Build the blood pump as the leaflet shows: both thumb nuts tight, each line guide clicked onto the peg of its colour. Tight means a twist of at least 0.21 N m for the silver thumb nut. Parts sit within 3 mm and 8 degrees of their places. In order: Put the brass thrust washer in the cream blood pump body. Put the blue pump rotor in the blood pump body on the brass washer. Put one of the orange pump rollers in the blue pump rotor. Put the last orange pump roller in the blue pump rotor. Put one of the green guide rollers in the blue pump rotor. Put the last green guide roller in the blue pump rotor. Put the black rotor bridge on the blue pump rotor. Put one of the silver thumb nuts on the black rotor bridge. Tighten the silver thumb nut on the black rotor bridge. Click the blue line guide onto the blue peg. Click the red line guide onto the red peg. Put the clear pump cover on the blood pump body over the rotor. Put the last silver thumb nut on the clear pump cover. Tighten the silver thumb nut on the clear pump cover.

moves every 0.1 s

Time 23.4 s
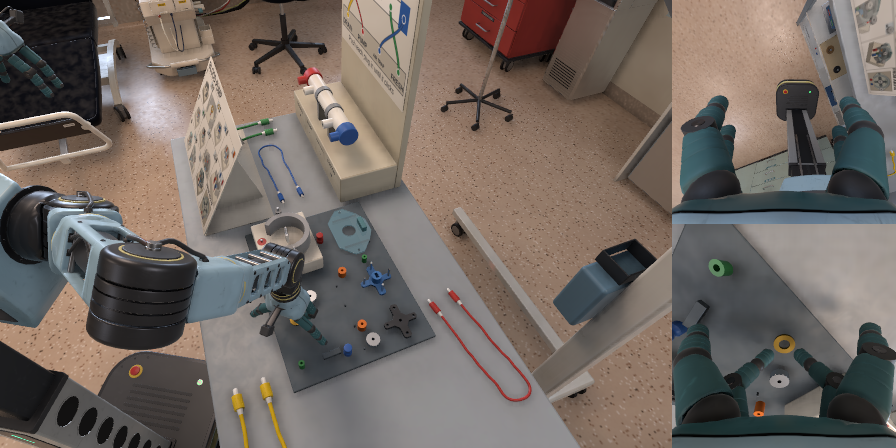C551 R473704341500600500408500538112t519418623i519583623m481519631r481480631e448592295 L324625445500600500599500484112t519566631i519434631m481434631r481566631e260603418

R498514499
R499510499
R499506499
hold
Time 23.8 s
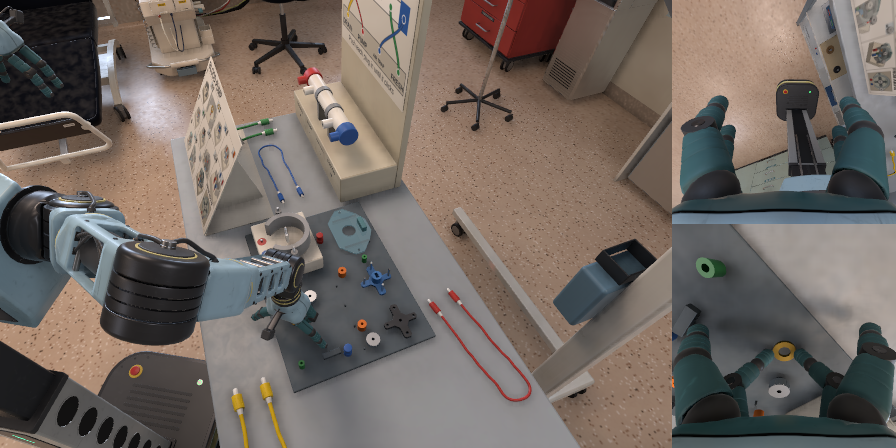C551 R473707341500600500408500538112t519418623i519583623m481519631r481480631e450594297 L324625445500600500599500484112t519566631i519434631m481434631r481566631e260603418

hold
hold
R499500500
R499500500500499500500
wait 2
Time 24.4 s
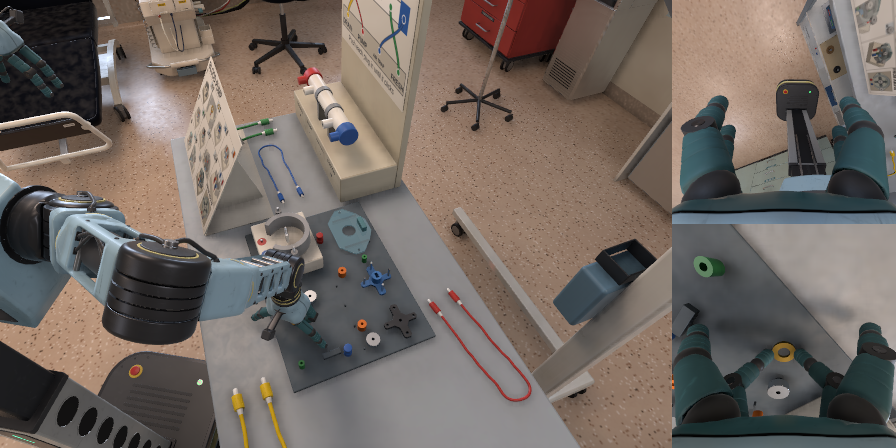C551 R473708341500600500407500537112t519418623i519583623m481519631r481480631e451594297 L324625445500600500599500484112t519566631i519434631m481434631r481566631e260603418

Rm500501500
hold
Rm500502500
hold
Rm500501500r500507500
Rm500493500r500513496
Rm500487496r500513496
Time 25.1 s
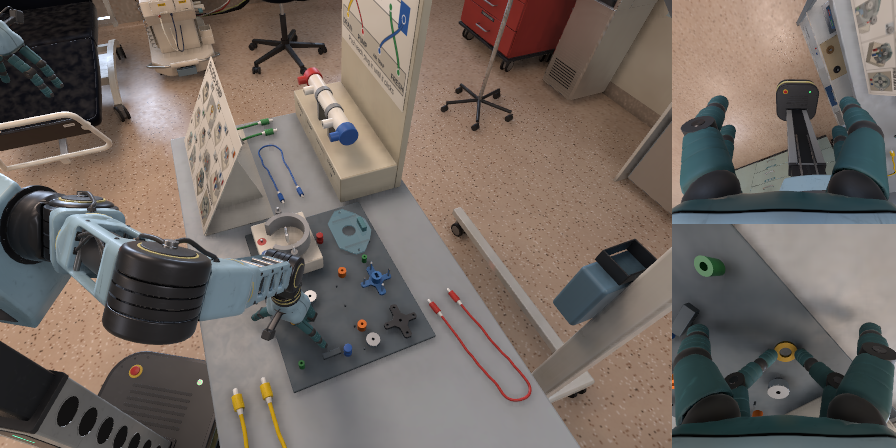C551 R473708341500600500407500537112t519418623i519583623m481519631r481487630e451594297 L324625445500600500599500484112t519566631i519434631m481434631r481566631e260603418

Rm500487496r500513495
Rm500489496r500513494
hold
Rm500491497
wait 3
R499498499
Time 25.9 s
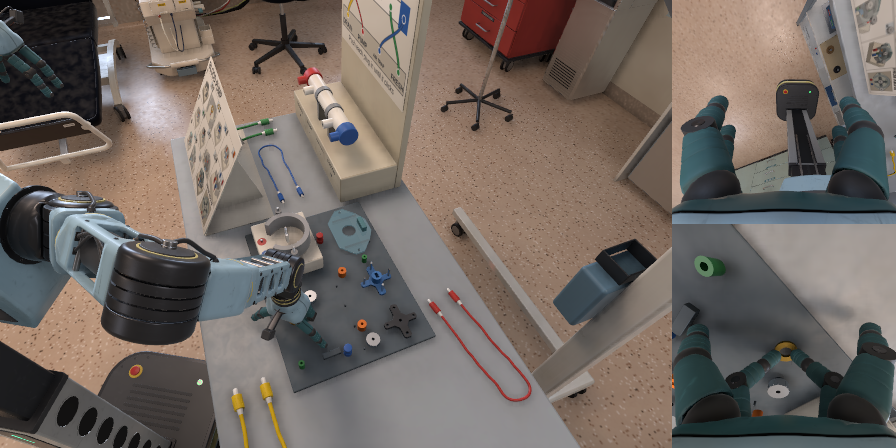C551 R473707341500600500407500537112t519418623i519583623m481515630r481489629e451594297 L324625445500600500599500484112t519566631i519434631m481434631r481566631e260603418

R499496499
R499493499
R499491499
R499488499
